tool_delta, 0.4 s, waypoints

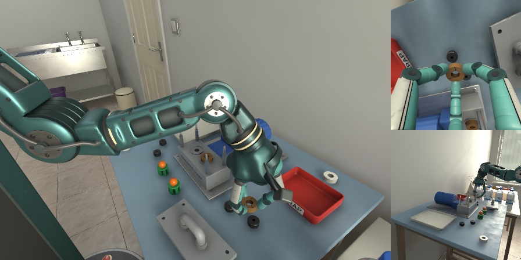R 93 364 285, 1 100 0, -96 1 28, 28, tips 0 -23 152, 19 11 152, -19 11 152. Base. Camera 435, -3 52 85, 100 6 0

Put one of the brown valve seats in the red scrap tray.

R498495504499500500485t500511496i484491492m515491493 B599505557
